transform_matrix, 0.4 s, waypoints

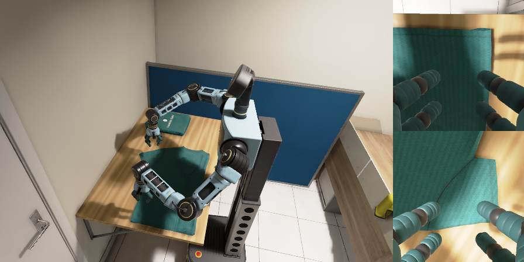R 527 -249 181, -1 0 -100, 95 30 -1, 35, tips 18 -26 131, 19 26 131, -19 26 131, -19 -26 131. L 486 178 176, -1 0 -100, 99 -11 -1, 36, tips 19 26 131, 19 -26 131, -19 -26 131, -19 26 131. Base. Camera 233 927 1259, 1 -78 -62, -99 -8 8
right matrix: -0.302 0.953 -0.012 0.527 0.953 0.303 0.004 -0.249 0.007 -0.010 -1.000 0.181; gripper: 0.035; thumb: 0.018 -0.026 0.131; index: 0.019 0.026 0.131; middle: -0.019 0.026 0.131; ring: -0.019 -0.026 0.131
left matrix: 0.110 0.994 -0.011 0.486 0.994 -0.110 -0.001 0.178 -0.002 -0.011 -1.000 0.176; gripper: 0.036; thumb: 0.019 0.026 0.131; index: 0.019 -0.026 0.131; middle: -0.019 -0.026 0.131; ring: -0.019 0.026 0.131
base: 0.000 0.000 0.000

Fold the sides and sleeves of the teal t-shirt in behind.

right matrix: -0.368 0.930 -0.004 0.595 0.930 0.368 -0.002 -0.236 0.000 -0.005 -1.000 0.184
left matrix: 0.110 0.994 -0.004 0.536 0.994 -0.110 0.001 0.138 0.001 -0.004 -1.000 0.183; thumb: 0.019 0.025 0.131
